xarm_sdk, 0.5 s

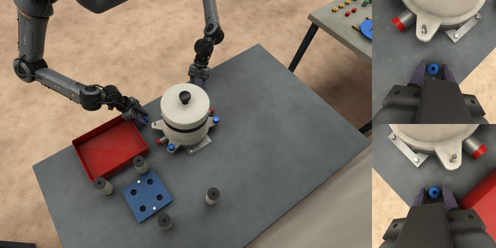R 353 -163 19, 31 37 -88, 76 -65 0, 42. L 381 125 20, 30 -46 -84, -84 -55 0, 42. Base. Camera 913 -360 994, -38 30 -88, 63 78 -1
right.set_servo_cartesian([352.8, -163.4, 19.0, 180.0, -28.9, 49.6])
right.set_gripper_position(382)
left.set_servo_cartesian([380.5, 125.4, 20.3, 180.0, -33.0, -56.6])
left.set_gripper_position(382)
base.move(0.0, 0.0, 0.0)

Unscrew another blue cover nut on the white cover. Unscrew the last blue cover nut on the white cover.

right.set_servo_cartesian([378.4, -179.6, 77.0, 180.1, -32.6, 47.3])
left.set_servo_cartesian([413.1, 127.7, 77.4, 179.8, -35.7, -60.3])
base.move(-0.1, -0.1, 0.0)
